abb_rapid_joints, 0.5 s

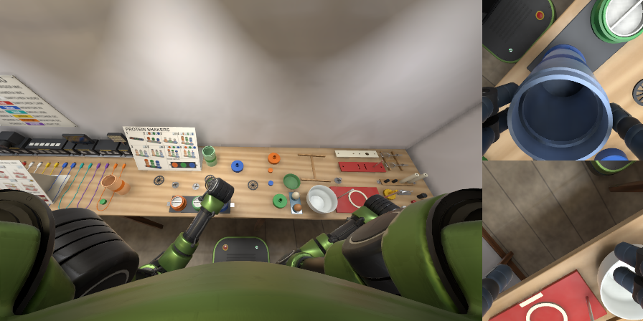R joints 59 -14 125 -34 -89 -126, 190 -520 213, 0 0 -100, 48 88 0, 88, tips 0 -53 145, 12 52 147, -12 52 147. L joints -34 -17 122 -37 -91 -113, 355 117 177, -1 0 -100, 78 63 -1, 70, tips 0 43 145, 12 -44 147, -12 -44 147. Torso joints 829. Base. Camera 99 -1 968, 51 0 -86, 0 -100 0
T_ROB_R: MoveAbsJ [58.9,-14.2,125.5,-33.7,-88.8,-126.1], vmax, fine, tool0;
T_ROB_R: g_MoveTo 87.7;
T_ROB_R: Set_thumb [0.0,-52.8,145.3];
T_ROB_R: Set_index [11.5,52.2,146.8];
T_ROB_R: Set_middle [-11.5,51.7,146.7];
T_ROB_L: MoveAbsJ [-33.6,-17.1,121.7,-37.4,-90.9,-112.9], vmax, fine, tool0;
T_ROB_L: g_MoveTo 70.2;
T_ROB_L: Set_thumb [0.0,43.2,145.2];
T_ROB_L: Set_index [11.5,-43.9,146.7];
T_ROB_L: Set_middle [-11.5,-44.2,146.6];
Set_torso [828.7];
Set_base [0.0,0.0,0.0];

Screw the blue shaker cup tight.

T_ROB_R: g_MoveTo 88.6;
T_ROB_R: Set_thumb [0.0,-52.8,145.2];
T_ROB_R: Set_index [11.5,53.0,146.7];
T_ROB_R: Set_middle [-11.5,52.1,146.7];
T_ROB_L: MoveAbsJ [-23.8,-24.0,126.6,-9.7,-63.8,-165.0], vmax, fine, tool0;
T_ROB_L: g_MoveTo 55.2;
T_ROB_L: Set_thumb [0.0,26.1,143.5];
T_ROB_L: Set_index [11.5,-29.3,145.8];
T_ROB_L: Set_middle [-11.5,-29.0,145.7];
Set_base [-0.1,0.0,0.0];
